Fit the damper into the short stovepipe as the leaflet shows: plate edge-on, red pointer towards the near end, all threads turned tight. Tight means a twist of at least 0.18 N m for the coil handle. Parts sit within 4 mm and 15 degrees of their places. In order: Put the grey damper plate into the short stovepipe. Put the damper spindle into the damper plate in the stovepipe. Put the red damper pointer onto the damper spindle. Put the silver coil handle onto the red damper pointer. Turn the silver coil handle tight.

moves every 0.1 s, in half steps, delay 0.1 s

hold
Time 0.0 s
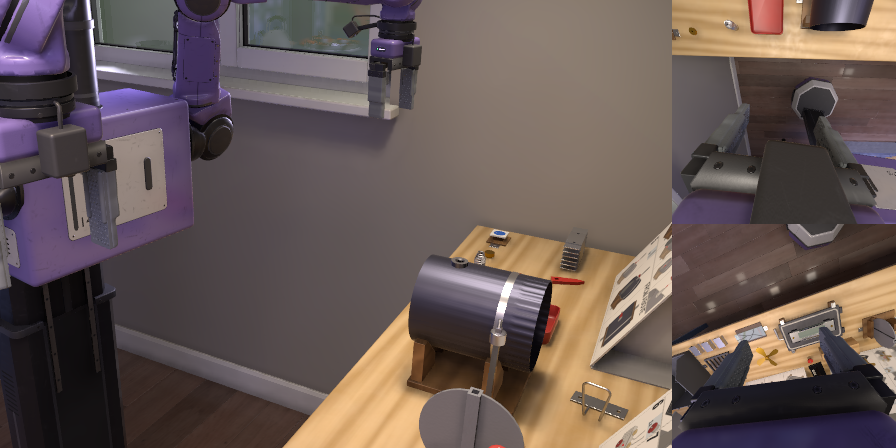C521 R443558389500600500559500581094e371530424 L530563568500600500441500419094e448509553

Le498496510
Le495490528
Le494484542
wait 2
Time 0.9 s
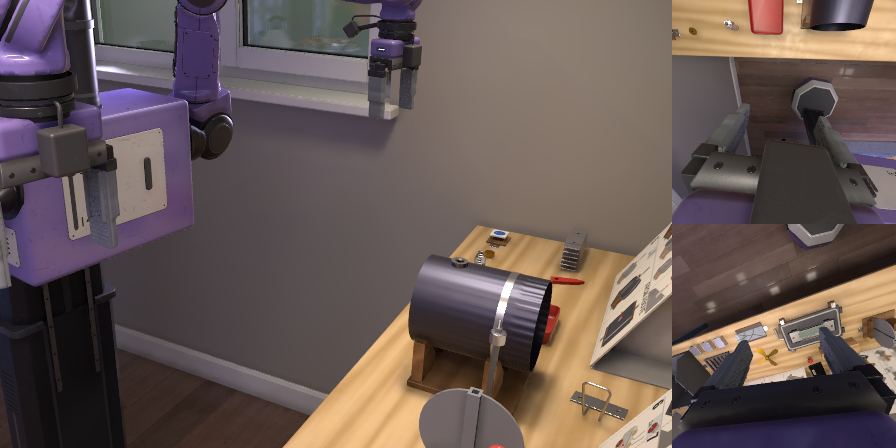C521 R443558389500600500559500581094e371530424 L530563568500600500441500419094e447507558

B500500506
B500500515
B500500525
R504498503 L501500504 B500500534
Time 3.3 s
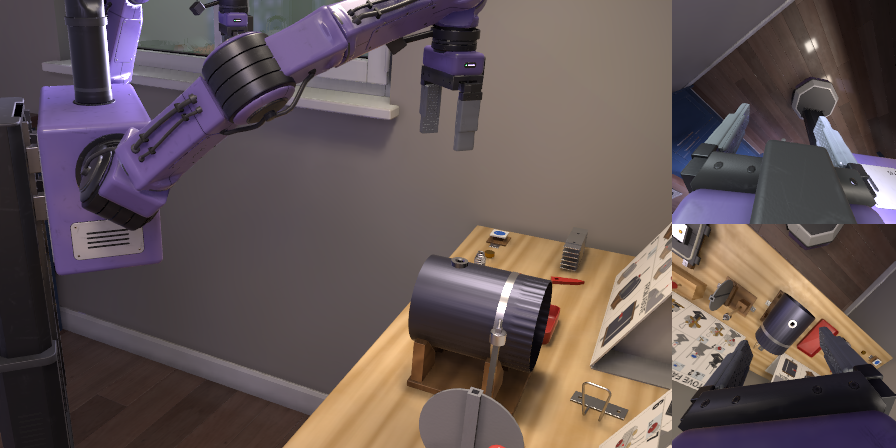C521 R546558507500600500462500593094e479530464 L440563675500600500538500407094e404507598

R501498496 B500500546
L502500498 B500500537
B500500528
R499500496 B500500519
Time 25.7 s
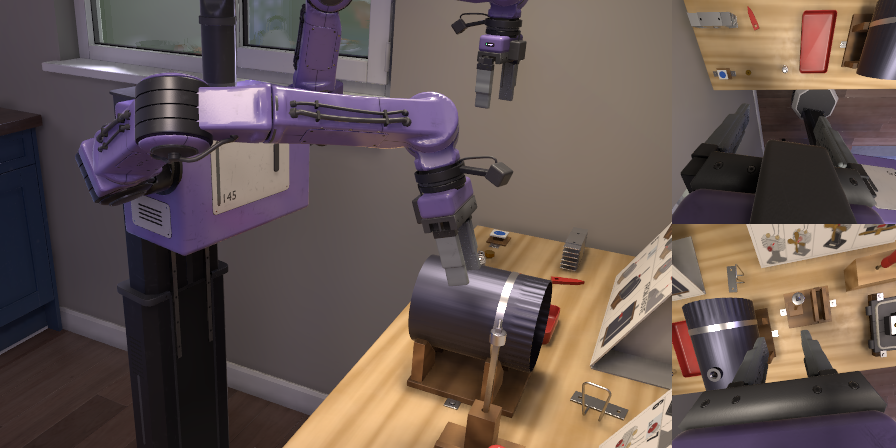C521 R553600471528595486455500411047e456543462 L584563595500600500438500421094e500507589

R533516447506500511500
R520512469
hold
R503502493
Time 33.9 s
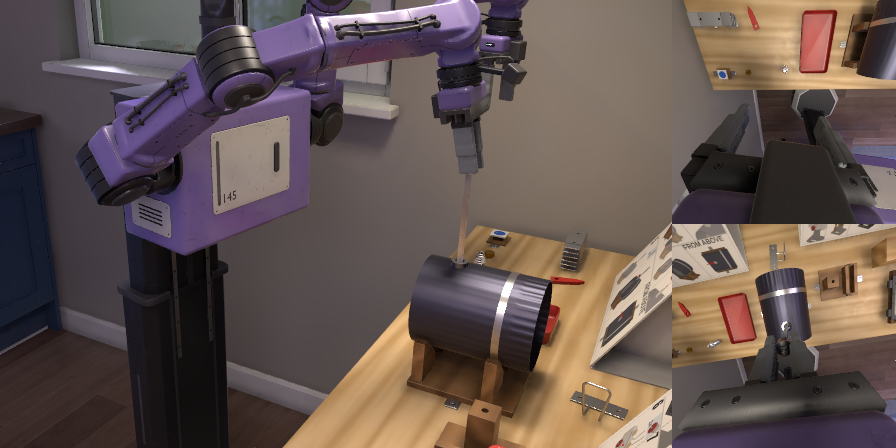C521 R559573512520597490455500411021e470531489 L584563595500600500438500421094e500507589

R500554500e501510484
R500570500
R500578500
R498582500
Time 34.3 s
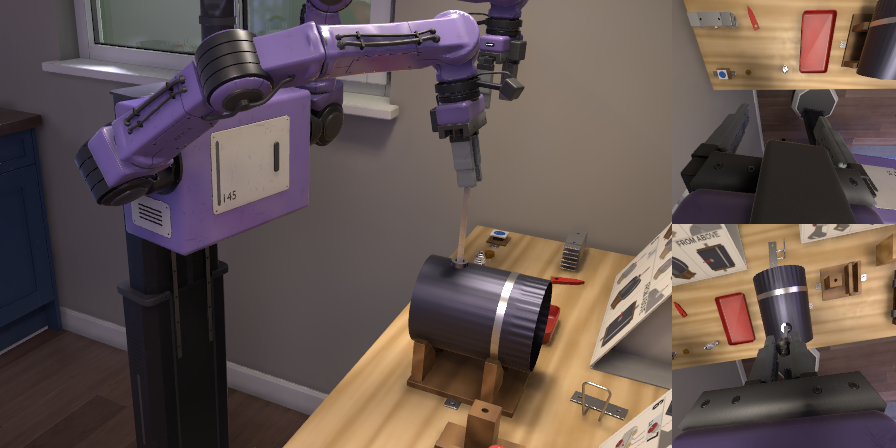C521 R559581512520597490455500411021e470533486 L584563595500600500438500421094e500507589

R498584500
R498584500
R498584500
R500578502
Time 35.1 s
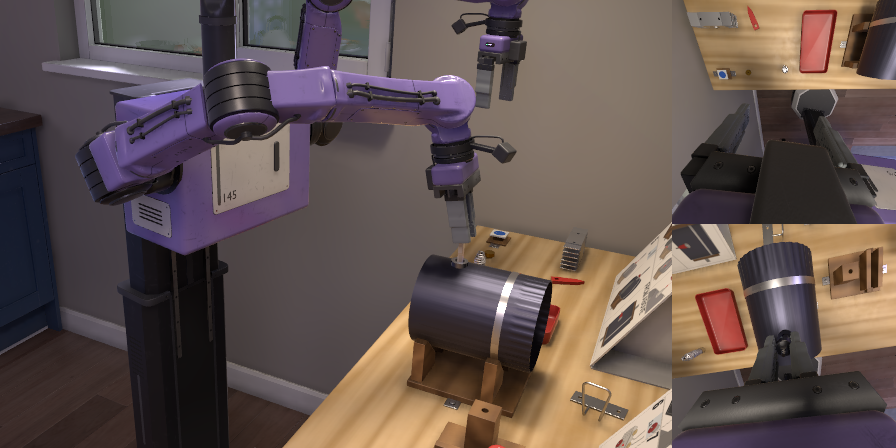C521 R559604512520597490455500411021e473542481 L584563595500600500438500421094e500507589

R498536502
R500526500
R500520502
R500512500
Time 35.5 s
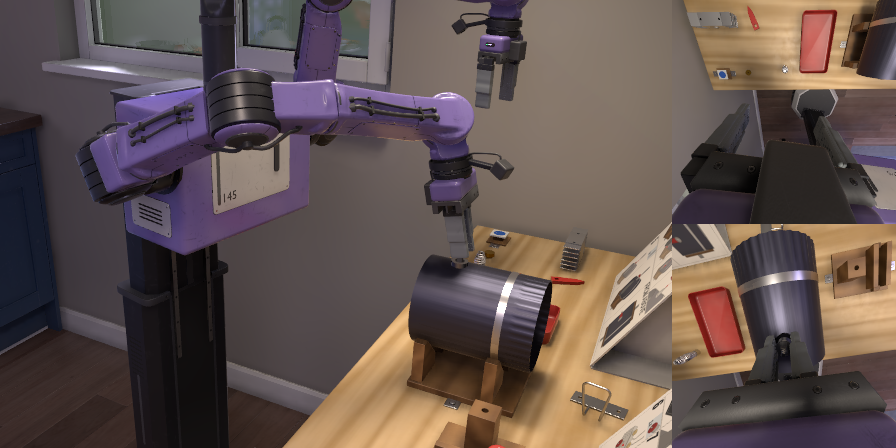C521 R559609512520597490455500411021e473543480 L584563595500600500438500421094e500507589

R500508500500500500521
hold
hold
hold
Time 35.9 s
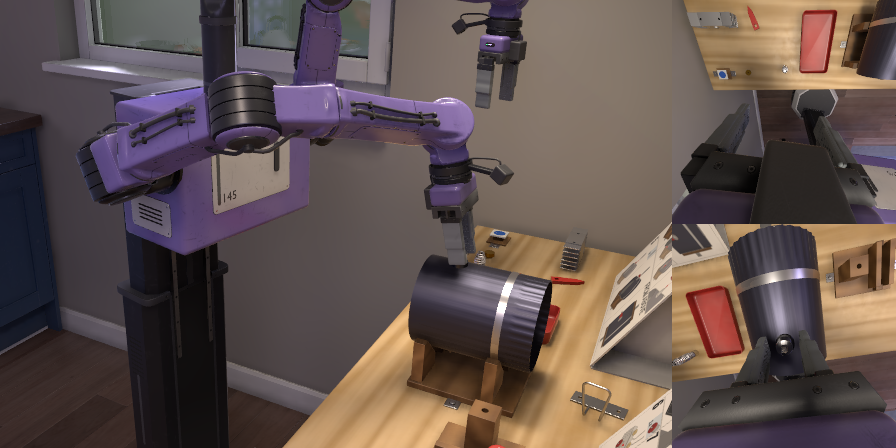C521 R559610512520597490455500411042e474544480 L584563595500600500438500421094e500507589

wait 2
R493488503
R485474505
R468448508498500498500
R450428507495500493500
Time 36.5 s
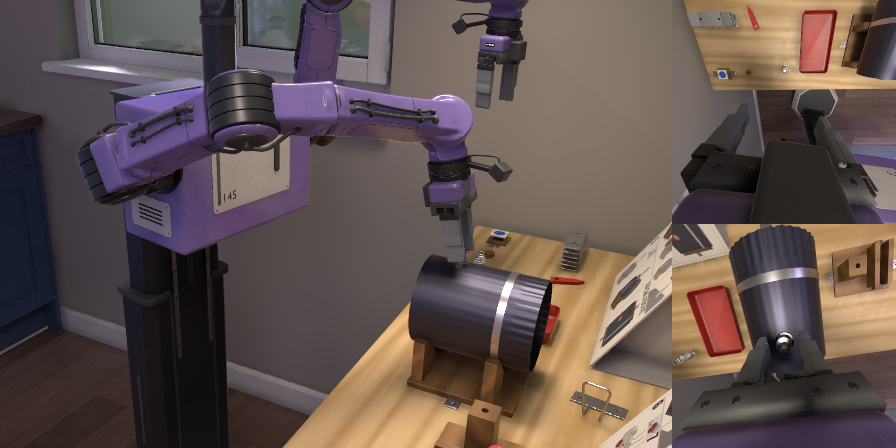C521 R558609513520597490455500411042e473544480 L584563595500600500438500421094e500507589

R432416491492500486500
R422414469490500480500
R419422436488500475500
R422432410487500473500
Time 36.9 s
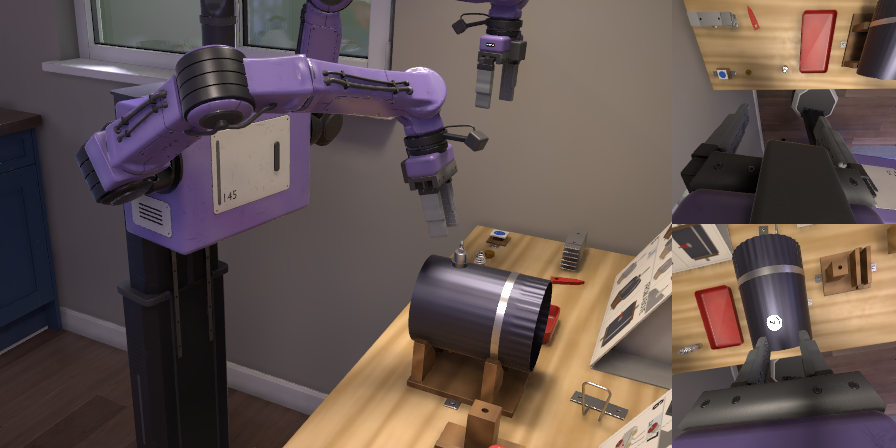C521 R549597511527595487455500411042e465536475 L584563595500600500438500421094e500507589

R428444388487500473500
R434452375485500473500
R440456368485500473500
R444460365485500471500
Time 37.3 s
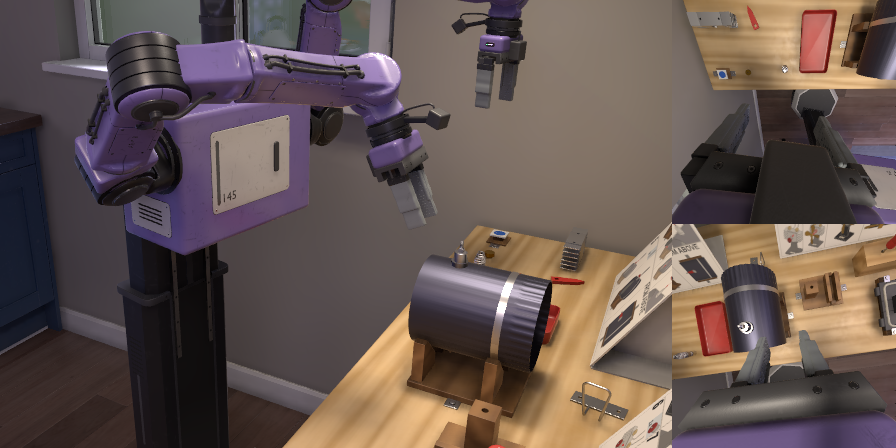C521 R537587493542588479455501411042e442531462 L584563595500600500438500421094e500507589

R445462363485500471500
R445462363485502471500
R446464369485502473500
R450464380484502475500
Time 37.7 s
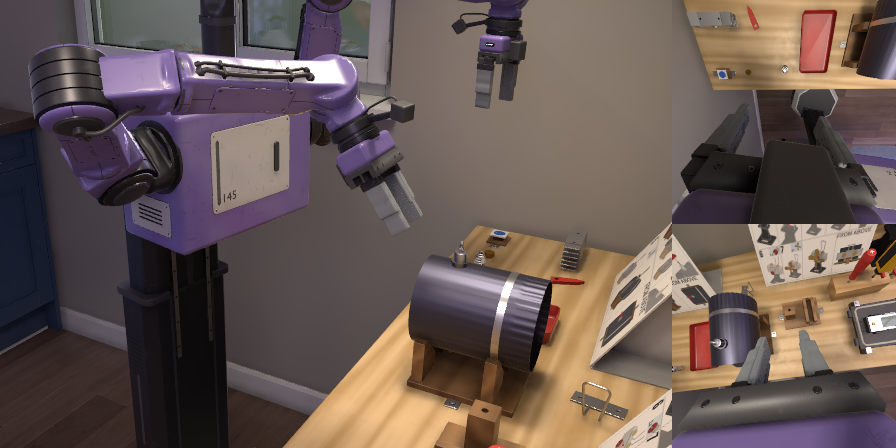C521 R530582475554580474455501411042e427534455 L584563595500600500438500421094e500507589

R456468402488500479500
R466474424491500484500
R475482450494500489500
R486488469
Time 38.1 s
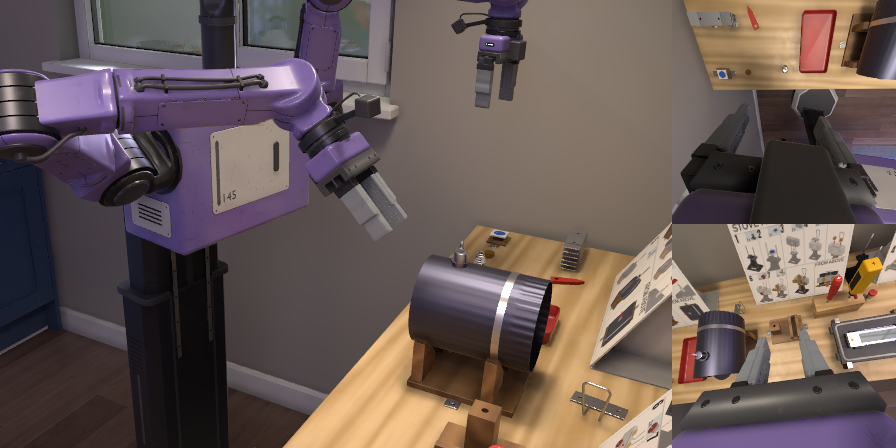C521 R523577460563572469455500411042e409542450 L584563595500600500438500421094e500507589

hold
hold
hold
hold
R500500500
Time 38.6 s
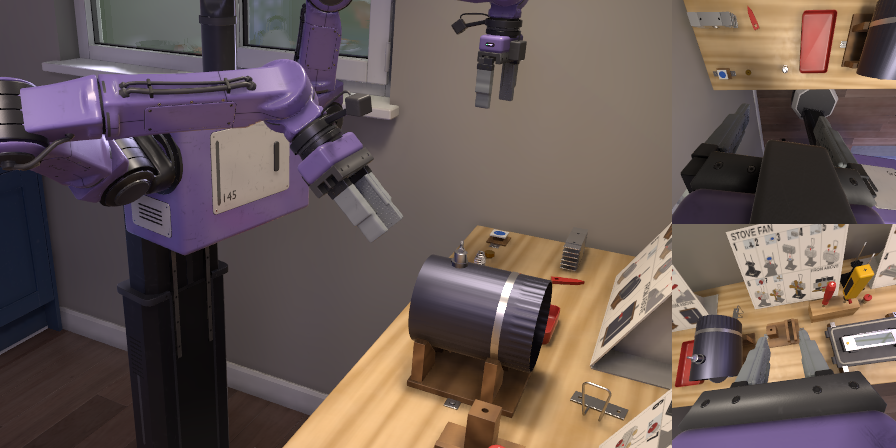C521 R522577458563571468455500411042e407543450 L584563595500600500438500421094e500507589

L502504502
L505512507504498503500e511498508
L510528514507494507500e525498519
L516544521510490512500e540496534
L525562529513488515500e558498548
L534578535515486515500e572500561
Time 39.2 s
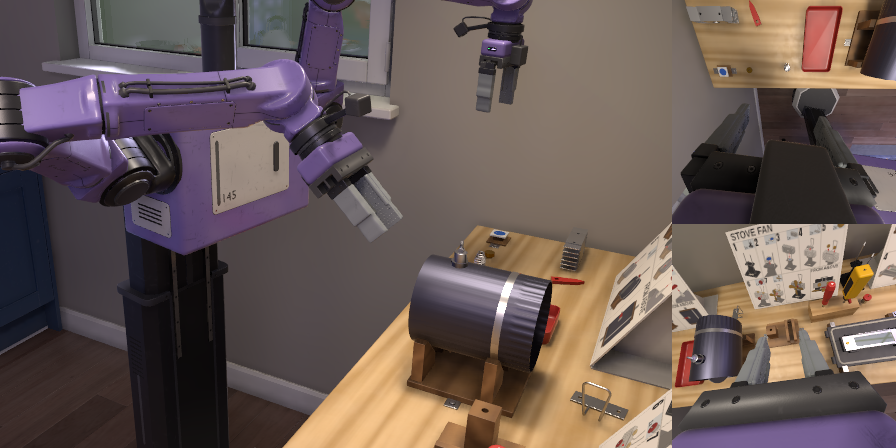C521 R522577458563571468455500411042e407543450 L585567597496600503441500420094e505506593

L542594537519486516500e586506573
L548606536520484512500e596514585
L555616533519484508500e604526595
L562620528516484501500e606538604
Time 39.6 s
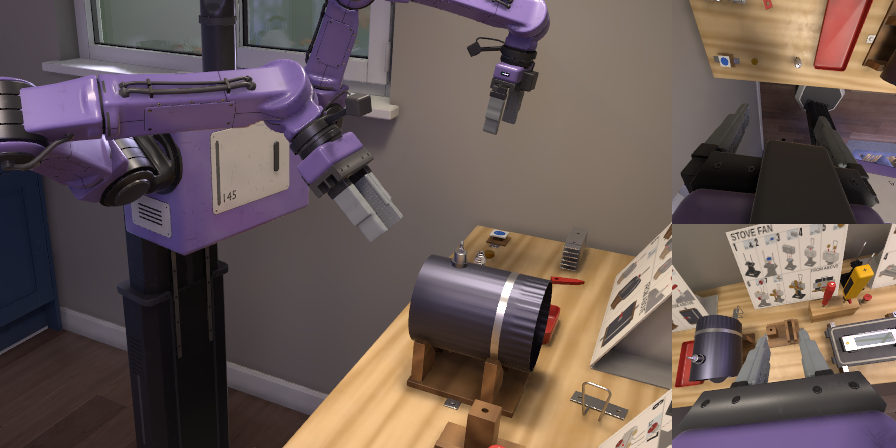C521 R522577458564571468455500411042e407543450 L590578602488599511446503416094e514507601

L572624520511486494500e607552610
L577624511507484485500e604566616
L583620502500482478500e596580618
L587614494493480472500e586590616
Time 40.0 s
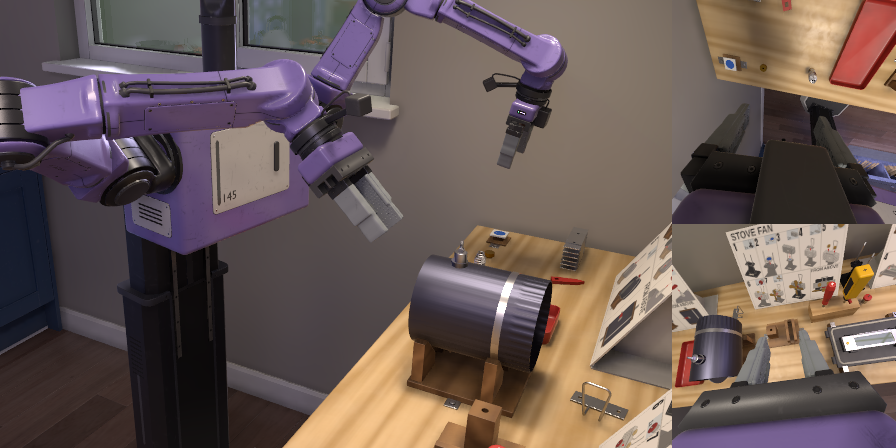C521 R522577458563571468455500411042e407543450 L600596606487598517453509412094e531513616

L590604489488476467500e574598612
L590592487482472466500e563604606
L586578488478470465500e549602597
L581564491476468465500e536600586
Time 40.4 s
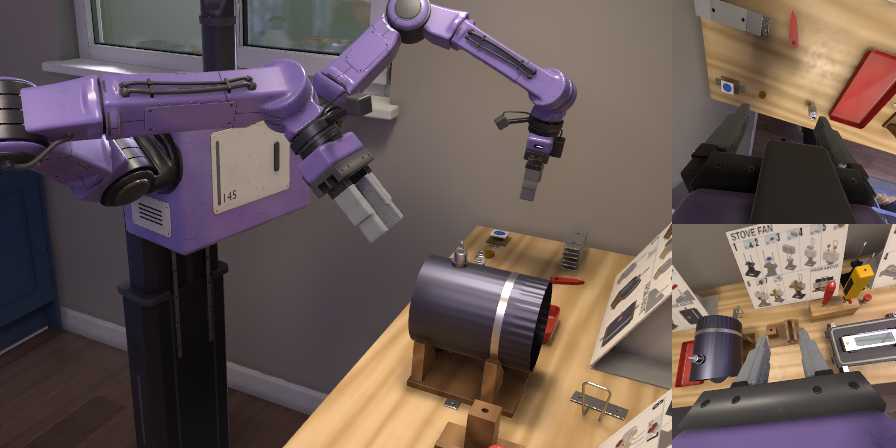C521 R522577458563571468455500411042e407543450 L612612604498599513464512407094e543527632

L572552495478470467500e524590576
L563540500479472472500e517580562
L551530502482476476500e511566551
L538520503485480483500e505550538
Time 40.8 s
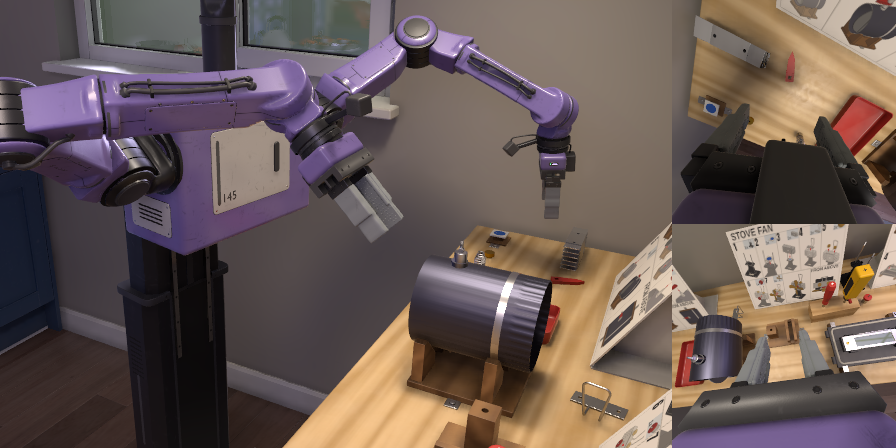C521 R522577458563571468455500411042e407543450 L624621603513599503481505402094e548541643

L524512503e504532523
hold
hold
hold
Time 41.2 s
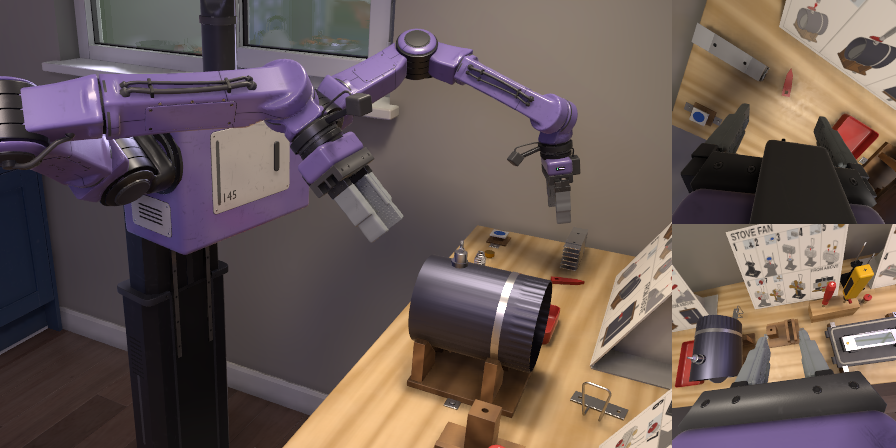C521 R522577458563571468455500411042e407543450 L628624604520598498489500401094e549547648

hold
L502512498500500500460
L507530497500500500460
L514560492500500498469
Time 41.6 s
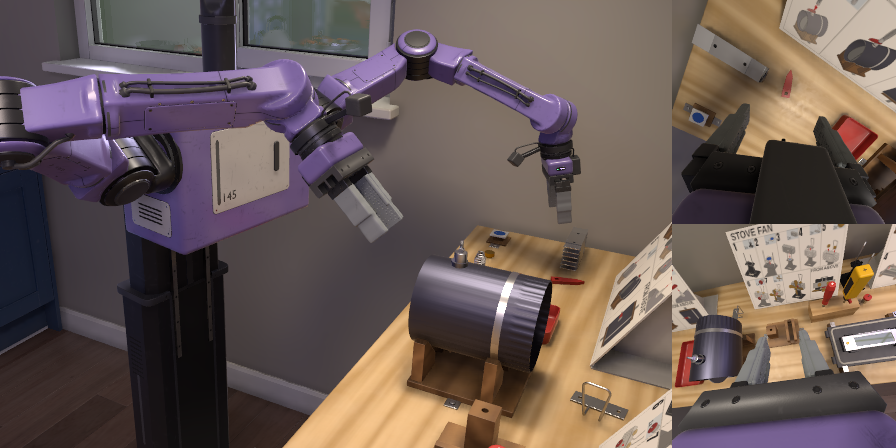C521 R522577458563571468455500411042e407543450 L629625604520598498489500401064e550548648

L520586490
L525608488500502498500e537538464
L527620487e540548459
L524626490
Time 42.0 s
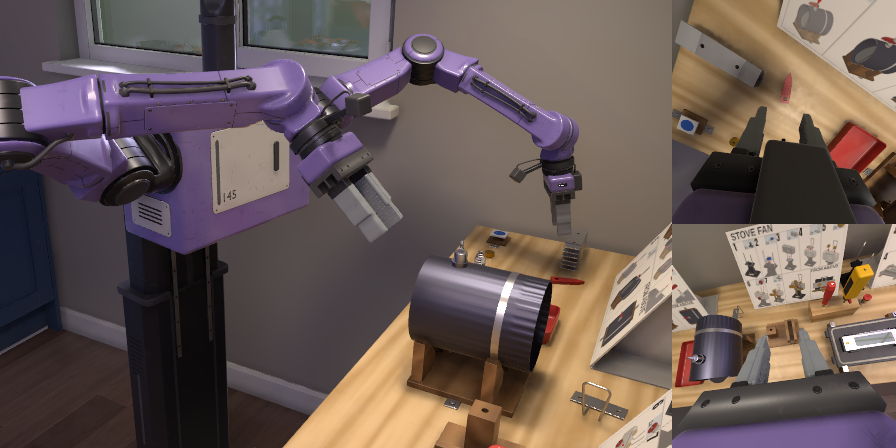C521 R522577458563571468455500411042e407543450 L631634603521598498489500401049e553550644

L518626493
L511616496
L505600497
L502574498
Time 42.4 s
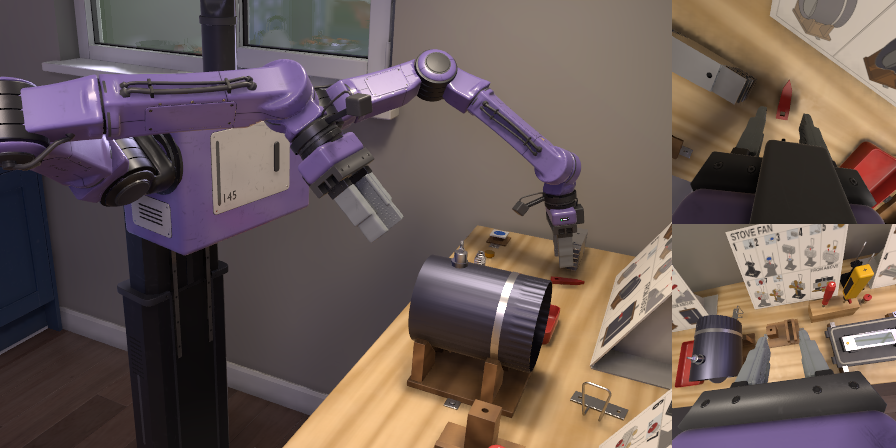C521 R522577458563571468455500411042e407543450 L634655601520598498489501401049e560559636

L500550498
hold
hold
hold
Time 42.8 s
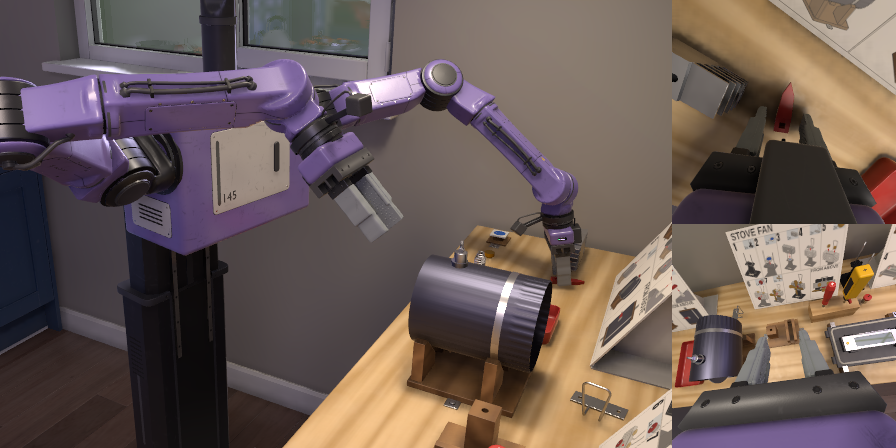C521 R522577458563571468455500411042e407543450 L635663601521598498489500401049e561562634

hold
hold
L500500500498500500460
L500500500498500500460
L500500500498500500460
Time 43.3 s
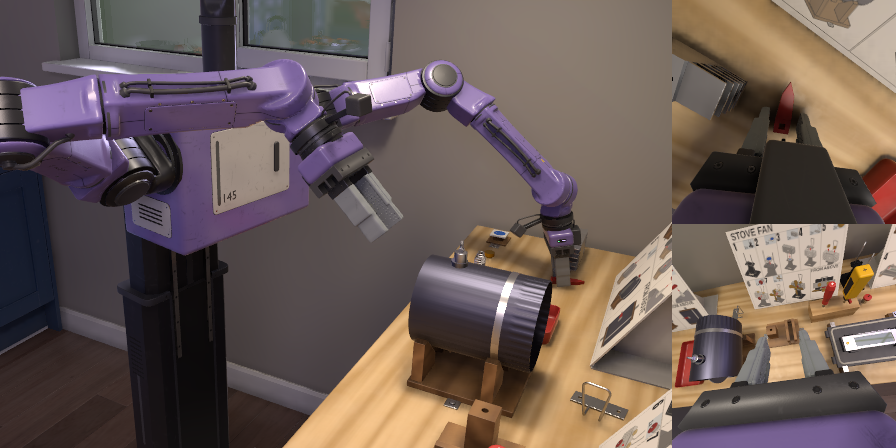C521 R522577458563571468455500411042e407543450 L635663601521598498489500401025e561562634

hold
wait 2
L500492500
L498478500
L498450500502502500500
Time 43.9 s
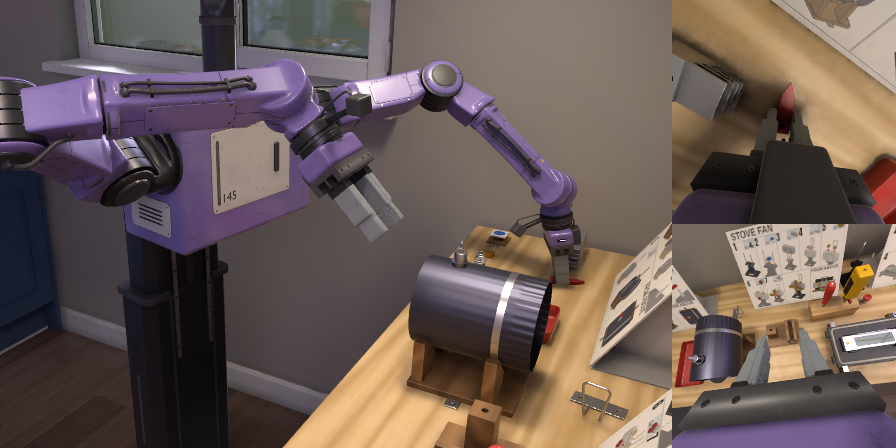C521 R522577458563571468455500411042e407543450 L635663601521598497489499401022e561562634

L496422499502506500500e483470527
L494390497506522503500e473460536
L487368491509540504500e472462539
L479356482515564507500e471460535
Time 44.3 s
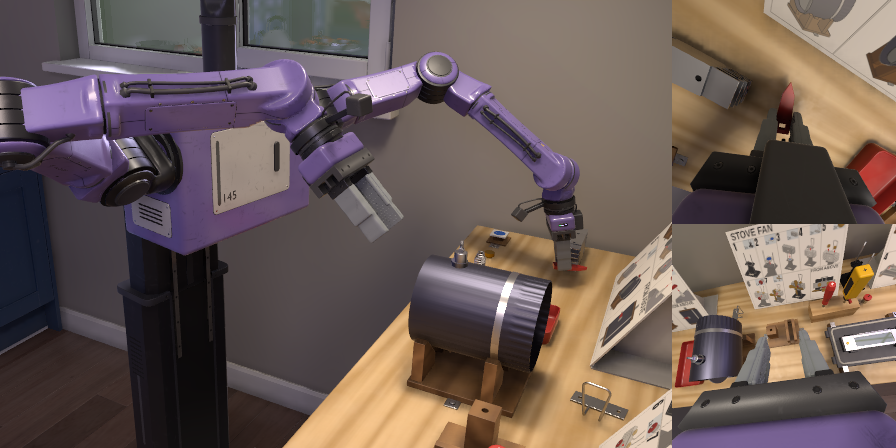C521 R522577458563571468455500411042e407543450 L634649601521598497481501402022e558556639

L467354469519584510500e475462526
L454360454520598510500e479462516
L440368440522606512500e483462503
L426380427520610512500e484462497
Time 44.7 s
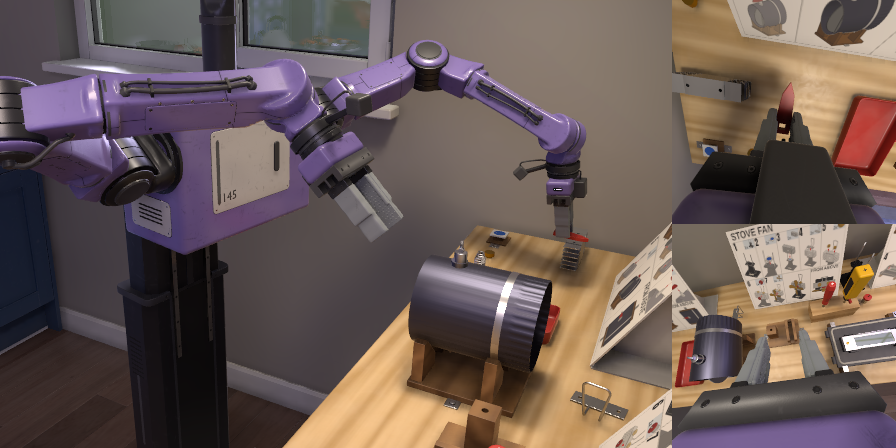C521 R522577458563571468455500411042e407543450 L628628595515599498440508420022e554551643

L418390417520612514500e488464488
L409404409516614513500
L404414404515614515500
L401424400513614515500
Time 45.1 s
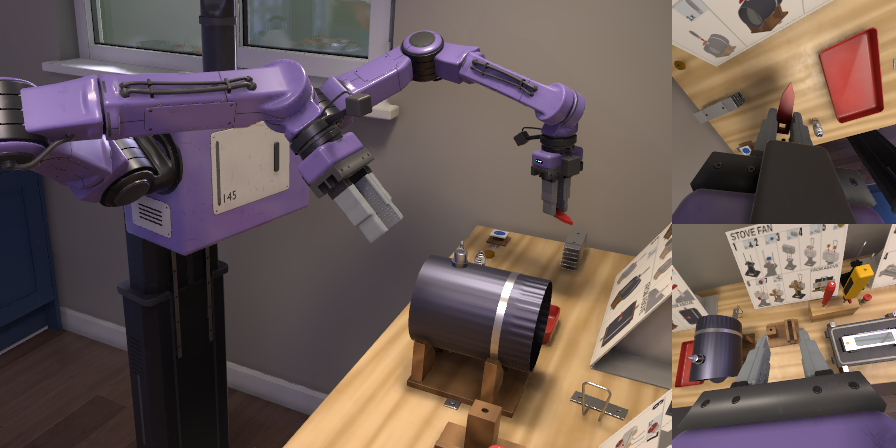C521 R522577458563571468455500411042e407543450 L618615584510600500409509459022e553547642

L398430395511612516500
L394438392509612516500e505472454
L391446390507612518500
L391454388503614519500
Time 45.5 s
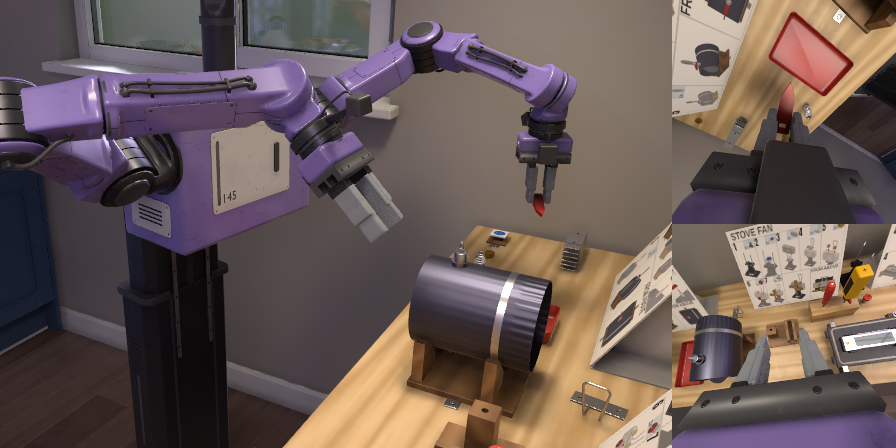C521 R522577458563571468455500411042e407543450 L603604569503600503401503515022e552541636

L389460387503614519500
L390464385500614520500
L388470383498612520500e513488423
L386476383496612520500e513496419
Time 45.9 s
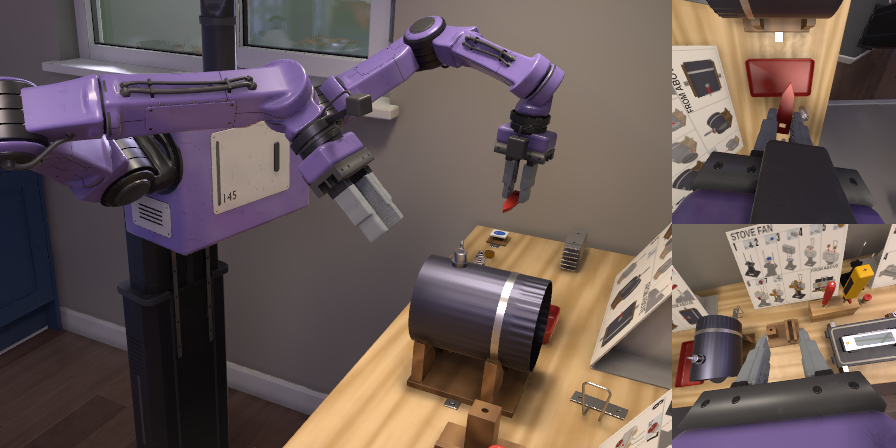C521 R522577458563571468455500411042e407543450 L587598553496600505425494566022e553538627

L386482383492612521500
L386490383490612520500
L388496383490612522500
L392504386488608520500
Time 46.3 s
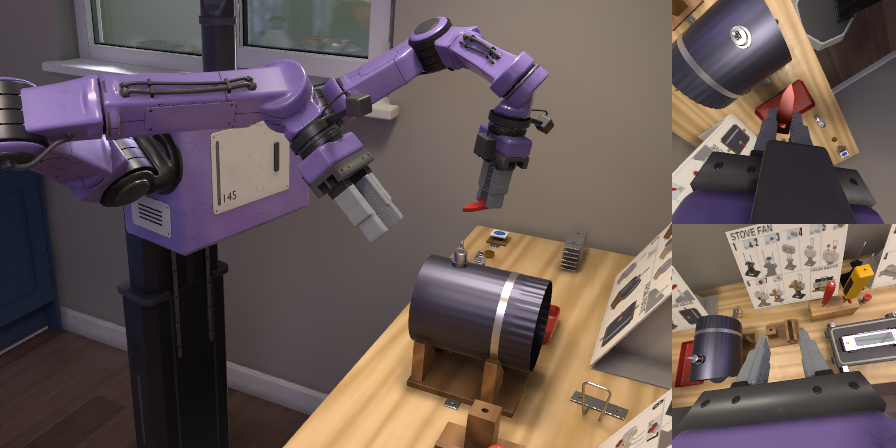C521 R522577458563571468455500411042e407543450 L571595536489599507474491596022e555537615

L398510393488600520500e510528404
L412518408488586518500
L430520428489568516500
L452518452491548513500
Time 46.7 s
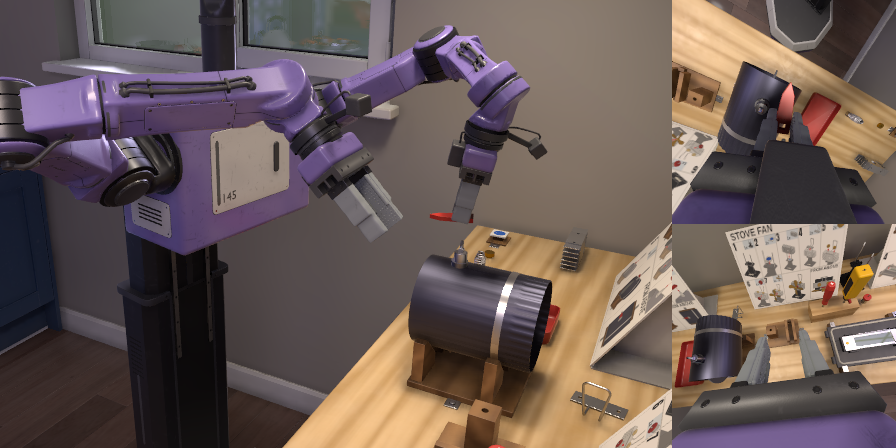C521 R522577458563571468455500411042e407543450 L556597521483598509524495597022e556540601

L471512472
L487506485497514504500
L493502493
hold
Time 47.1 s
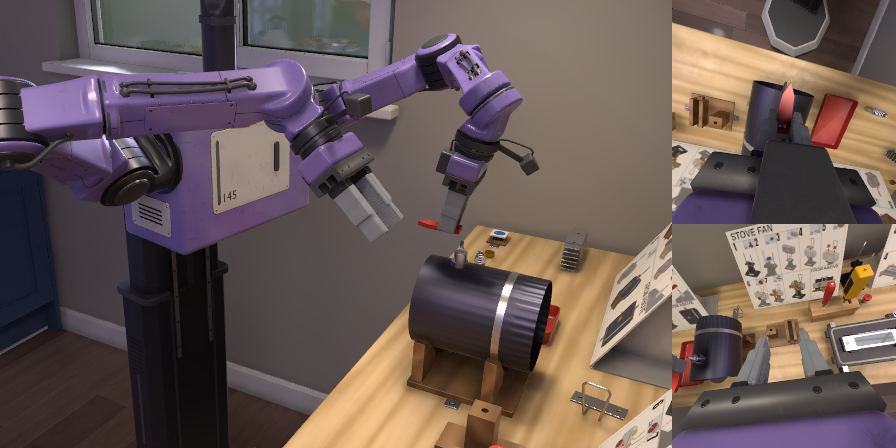C521 R522577458563571468455500411042e407543450 L552599516481598509540499592022e556543595

L498500500
hold
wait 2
L506502499500502500500
L513504496500504500500
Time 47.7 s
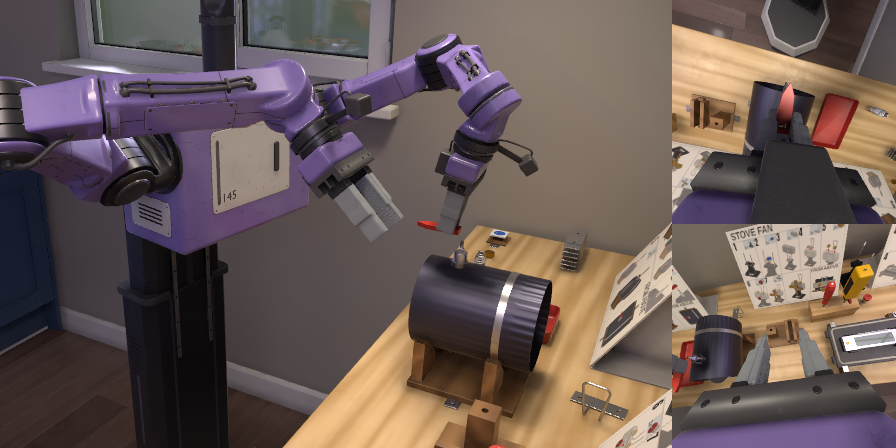C521 R522577458563571468455500411042e407543450 L551599516481598509540499592022e556543594

L520508492498506500500
L524512490
L520514492498504500500
L513516494
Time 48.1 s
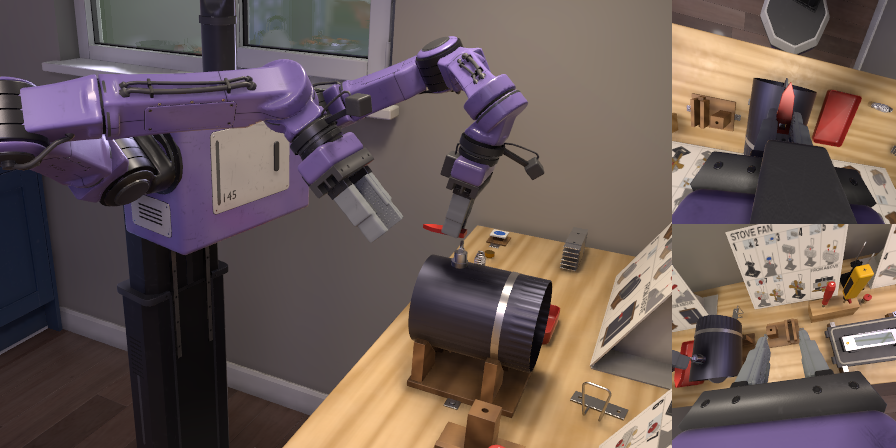C521 R522577458563571468455500411042e407543450 L555600514481598509543500590022e557544593

L507518497
L502520498
L502524500
L502524500
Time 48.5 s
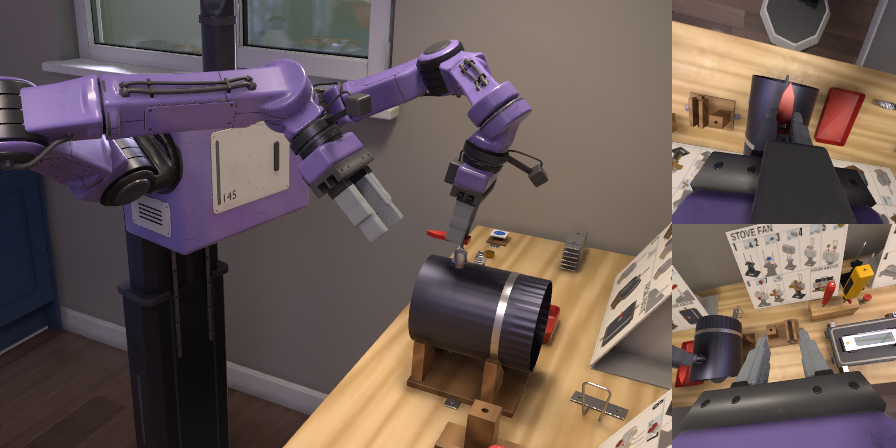C521 R522577458563571468455500411042e407543450 L555603514481598509543500590022e557545593

L502522500
L500516500
hold
hold
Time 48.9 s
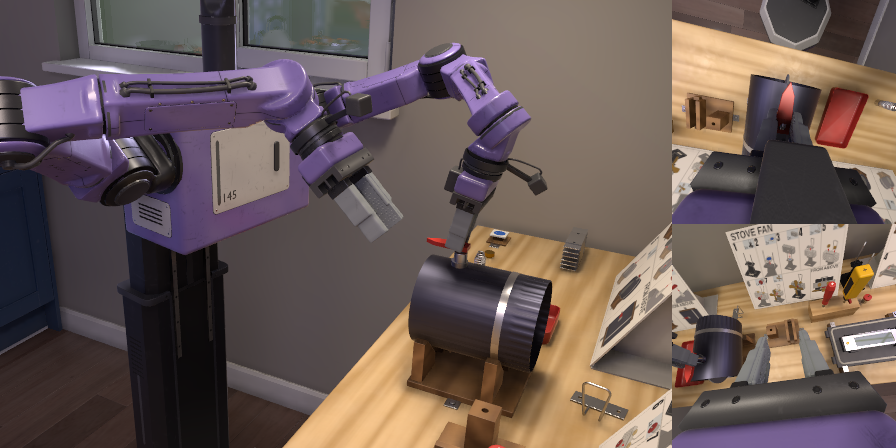C521 R522577458563571468455500411042e407543450 L555606514481598509543500590022e558547593

hold
hold
hold
L500500500500500500530
hold
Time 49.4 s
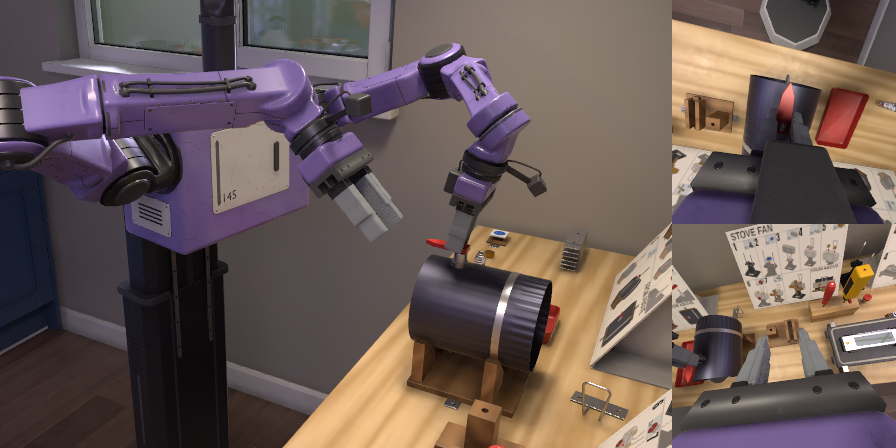C521 R522577458563571468455500411042e407543450 L555606514481598509543500590024e558547593

hold
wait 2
L500490500
L502478502
L506460513502492498500
